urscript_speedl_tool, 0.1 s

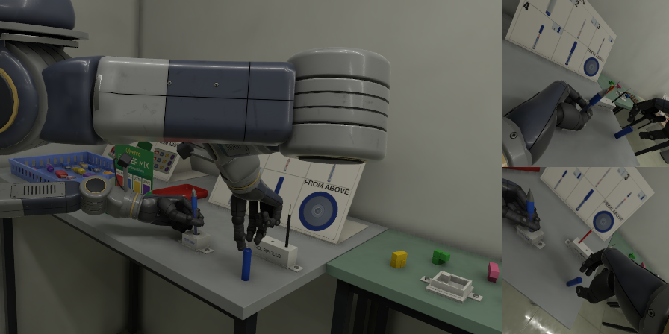R 17 305 756, 0 100 0, 51 -1 86, 28, tips 14 25 125, 23 68 126, 6 68 125, -10 40 66, -21 39 60. L -89 331 888, 79 26 -55, -57 0 -82, 0, tips 19 -44 122, 18 -49 123, 7 -45 62, -10 -43 55, -22 -42 51. Base. Camera 1248, 2 22 98, 100 -8 0

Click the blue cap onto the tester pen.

speedl(in_tool([-0.002, 0.003, 0.035, 0.00, 0.00, 0.00]), a=5) # right
rq_move(181) # right
set_thumb([0.000, 0.000, 0.000]) # right
set_index([0.000, 0.000, 0.000]) # right
set_middle([0.000, 0.000, 0.000]) # right
set_ring([0.000, 0.000, 0.000]) # right
set_little([0.000, 0.000, 0.000]) # right
speedl(in_tool([0.000, 0.000, 0.000, 0.00, 0.00, 0.00]), a=5) # left
rq_move(255) # left
set_thumb([0.000, 0.000, 0.000]) # left
set_index([0.000, 0.000, 0.000]) # left
set_middle([0.000, 0.000, 0.000]) # left
set_ring([0.000, 0.000, 0.000]) # left
set_little([0.000, 0.000, 0.000]) # left
set_base([0.000, 0.000, 0.00])
